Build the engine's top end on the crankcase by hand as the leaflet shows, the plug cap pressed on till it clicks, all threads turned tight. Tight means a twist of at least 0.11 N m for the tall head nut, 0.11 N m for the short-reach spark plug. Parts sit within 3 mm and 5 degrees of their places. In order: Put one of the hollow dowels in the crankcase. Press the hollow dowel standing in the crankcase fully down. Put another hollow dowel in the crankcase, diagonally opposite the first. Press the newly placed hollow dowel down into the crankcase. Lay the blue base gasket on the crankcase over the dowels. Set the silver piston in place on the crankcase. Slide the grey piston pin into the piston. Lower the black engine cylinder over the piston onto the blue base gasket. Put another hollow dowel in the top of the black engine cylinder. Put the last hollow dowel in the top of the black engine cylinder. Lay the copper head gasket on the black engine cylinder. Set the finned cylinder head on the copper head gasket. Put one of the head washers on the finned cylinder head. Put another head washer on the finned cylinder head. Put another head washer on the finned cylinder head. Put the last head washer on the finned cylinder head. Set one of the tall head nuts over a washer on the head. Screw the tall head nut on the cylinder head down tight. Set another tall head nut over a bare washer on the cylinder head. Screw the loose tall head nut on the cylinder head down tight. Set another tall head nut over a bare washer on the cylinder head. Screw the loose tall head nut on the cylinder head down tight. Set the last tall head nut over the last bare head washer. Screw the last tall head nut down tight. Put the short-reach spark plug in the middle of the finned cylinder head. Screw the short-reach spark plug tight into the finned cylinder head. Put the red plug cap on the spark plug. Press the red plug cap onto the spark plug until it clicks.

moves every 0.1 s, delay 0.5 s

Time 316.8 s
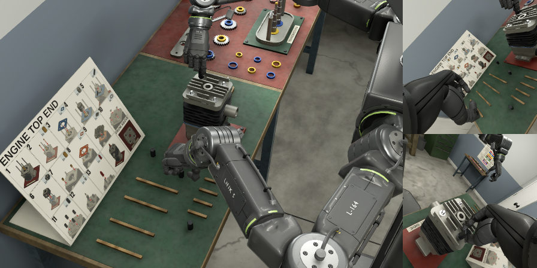C547 R504724520499600496487496401000t505530605i520545606m506538558r492535552l482534547e578679559 L495718423500600500579500439011t514477591i514444592m505464562r492466555l482467550e548675342

hold
Rt503500500i498501500
Rt503498500i499503500
Rt503496500i499505500
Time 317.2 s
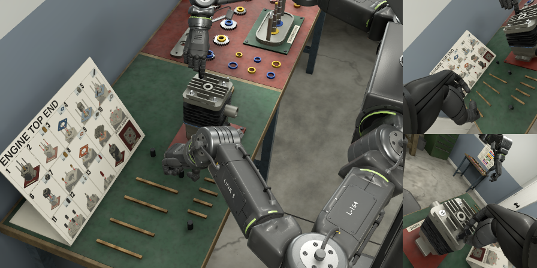C547 R504725520499600496487496401002t508528605i517547605m506538558r492535552l482534547e578679559 L495718423500600500579500439011t514477591i514444592m505464562r492466555l482467550e548675342

Rt500497500i501504500
Rt495499500i505502500
Rt490502500i509498500
Rt489505500i510495500
